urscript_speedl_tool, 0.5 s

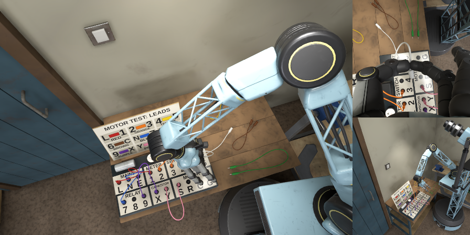R 51 912 230, 52 85 6, 12 0 -99, 0, tips 0 -14 158, 30 95 176, 0 6 161, -30 95 176. Camera 1172, -6 91 42, 100 6 0

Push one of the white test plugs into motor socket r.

speedl(in_tool([-0.141, 0.095, 0.165, 0.01, 0.27, 0.01]), a=5)
rq_move(255)
set_thumb([0.000, 0.000, 0.000])
set_index([0.000, 0.000, 0.000])
set_middle([0.000, 0.000, 0.000])
set_ring([0.000, 0.000, 0.000])
